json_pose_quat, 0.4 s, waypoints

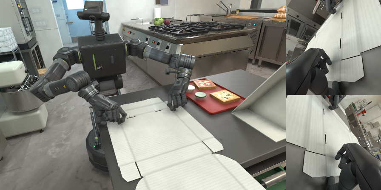R 698 -69 851, 33 -3 -94, 47 87 14, 29, tips 14 16 107, 16 77 108, 6 44 74, -10 40 66, -21 39 60. L 698 228 850, 33 5 -94, -47 88 -11, 28, tips 14 -16 107, 16 -76 108, 6 -44 75, -10 -40 66, -21 -39 59. Base. Camera 1292 -120 1279, -85 27 -46, 33 94 -6
{"right": {"position": [0.698, -0.069, 0.851], "rotation": [0.166, 0.253, 0.953, 0.030], "gripper": 0.029, "thumb": [0.014, 0.016, 0.107], "index": [0.016, 0.077, 0.108], "middle": [0.006, 0.044, 0.074], "ring": [-0.010, 0.040, 0.066], "little": [-0.021, 0.039, 0.060]}, "left": {"position": [0.698, 0.228, 0.850], "rotation": [0.167, -0.249, 0.954, -0.015], "gripper": 0.028, "thumb": [0.014, -0.016, 0.107], "index": [0.016, -0.076, 0.108], "middle": [0.006, -0.044, 0.075], "ring": [-0.010, -0.040, 0.066], "little": [-0.021, -0.039, 0.059]}, "base": [0.000, 0.000, 0.000]}

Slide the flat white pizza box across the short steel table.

{"right": {"position": [0.644, -0.083, 0.849], "rotation": [0.165, 0.249, 0.954, 0.030], "gripper": 0.028, "thumb": [0.019, 0.017, 0.107], "index": [0.017, 0.077, 0.108], "middle": [0.005, 0.044, 0.074], "ring": [-0.010, 0.040, 0.067]}, "left": {"position": [0.643, 0.209, 0.849], "rotation": [0.166, -0.249, 0.954, -0.017], "gripper": 0.027, "thumb": [0.019, -0.017, 0.107], "little": [-0.022, -0.038, 0.060]}}
